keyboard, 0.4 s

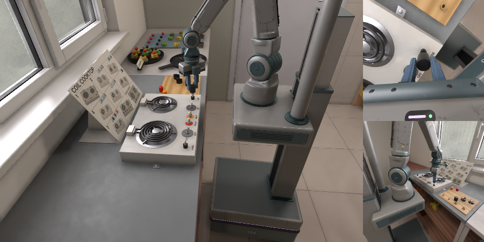R 26 545 981, 0 100 0, 88 0 48, 28. Base. Camera 668, -3 60 80, 100 4 0

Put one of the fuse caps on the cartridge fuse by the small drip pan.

> f25 x4
